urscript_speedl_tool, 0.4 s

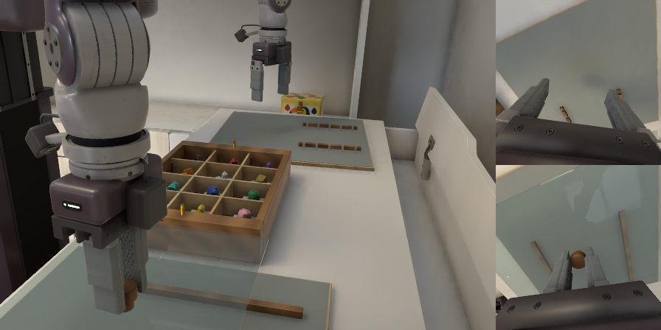R -114 269 360, 0 100 -1, 36 1 93, 25. L 62 247 1119, 0 100 0, 65 0 76, 94. Base. Camera 361, 1 37 93, 100 -2 0

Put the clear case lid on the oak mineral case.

speedl(in_tool([0.041, 0.195, -0.036, -0.01, -0.02, 0.01]), a=5) # right
rq_move(255) # right
speedl(in_tool([0.001, 0.000, 0.000, 0.00, 0.00, 0.00]), a=5) # left
rq_move(1) # left
set_base([0.000, 0.000, 0.000])
